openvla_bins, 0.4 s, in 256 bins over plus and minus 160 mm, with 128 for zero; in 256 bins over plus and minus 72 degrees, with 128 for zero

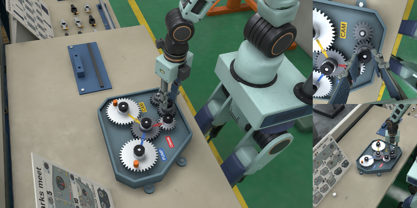R 39 -15 980, -7 65 76, 71 -50 49, 32. Base. Camera 828, 7 -65 -75

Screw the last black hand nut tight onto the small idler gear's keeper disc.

128 128 128 128 128 128 34 128 128 128
